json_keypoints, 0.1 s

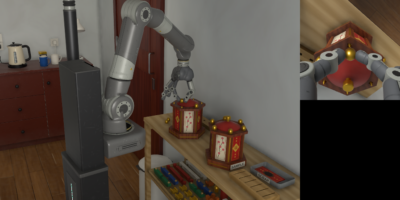R 502 128 226, 0 0 -100, -47 88 0, 16, tips 0 -20 176, 30 95 176, 0 19 178, -30 95 176. Base. Camera -559 -1283 826, 49 81 -33, 85 -52 0
{"arm": {"points": [502.2, 128.4, 345.8, 510.1, 112.6, 225.8, 493.4, 144.2, 225.8], "thumb": [0.0, -20.0, 175.6], "index": [30.3, 95.0, 175.9], "middle": [0.0, 19.0, 177.6], "ring": [-30.3, 95.1, 175.8]}, "base": [0.0, 0.0, 0.000]}

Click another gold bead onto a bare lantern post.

{"arm": {"points": [502.6, 127.1, 330.7, 506.8, 118.2, 210.7, 497.5, 135.9, 210.7], "thumb": [0.0, 3.0, 164.6], "index": [30.3, 98.0, 174.9], "middle": [0.0, -16.0, 159.6], "ring": [-30.3, 98.1, 174.8]}, "base": [0.0, 0.0, -0.001]}
